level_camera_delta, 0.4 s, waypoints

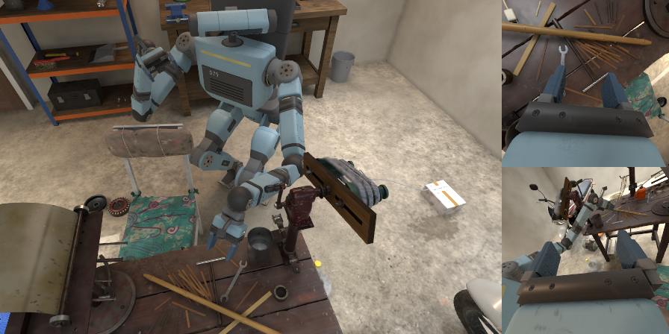R -333 559 1035, 53 7 -84, -82 27 -50, 94. L -88 830 433, -34 77 -55, -87 -3 50, 60. Camera 1731, 0 73 69, 100 0 0

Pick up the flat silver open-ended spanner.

R500500500 L512522471511495490500
